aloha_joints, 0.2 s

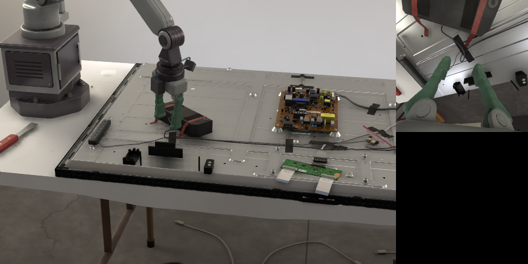R joints 33 64 65 3 58 -86, 426 -270 111, -9 11 -99, 76 -63 -14, 47. Camera 772 -1705 809, -17 88 -45, 98 18 0
[0.584, 1.114, 1.141, 0.053, 1.021, -1.493, 0.47]

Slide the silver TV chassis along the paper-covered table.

[0.615, 1.159, 1.035, 0.012, 1.049, -1.129, 0.41]
